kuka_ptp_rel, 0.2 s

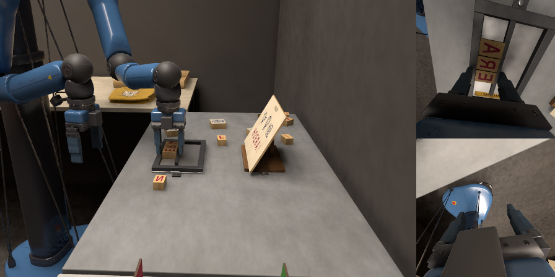R joints 8 -28 137 0 -109 -8, 255 -240 62, 0 0 -100, 0 -100 0, 94. L joints -41 22 79 0 -101 -38, 445 -107 32, 0 0 -100, 98 19 0, 56. Torso joints 692. Base. Camera 770 -1039 439, -20 91 -35, 98 22 1

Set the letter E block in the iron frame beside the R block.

L: GRIP(70.8)
